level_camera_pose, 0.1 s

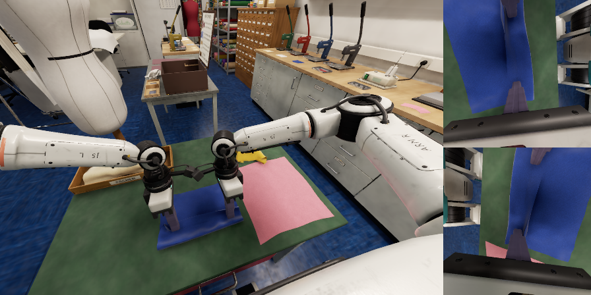R 29 501 212, 9 95 -29, -28 30 91, 0. L -148 501 173, 9 95 -29, 28 -30 -91, 0. Base. Head -17 43. Camera 1298, 0 68 73, 100 0 0
R507625303509595471472530591000 L463625293509595471528470409000 B500500500 E500500

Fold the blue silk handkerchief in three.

R506627307509596472472529591000 L462626296509595472528470409000
